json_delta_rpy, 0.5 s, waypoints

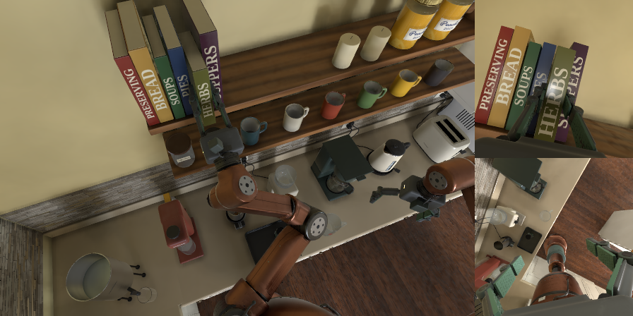R 559 -114 1640, 0 0 -100, 0 -100 0, 138. L 484 524 1992, 67 68 29, 71 -70 0, 35. Camera 101 239 2499, 43 21 -88, 42 -91 -1

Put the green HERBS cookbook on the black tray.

{"right": {"position": {"x": -1.3, "y": -1.6, "z": 0.4}, "rotation": {"roll": 0.1, "pitch": 0.0, "yaw": 0.0}}, "left": {"position": {"x": -94.3, "y": -94.8, "z": 38.1}, "rotation": {"roll": 0.9, "pitch": -0.8, "yaw": -0.3}, "grip": 0.00}}
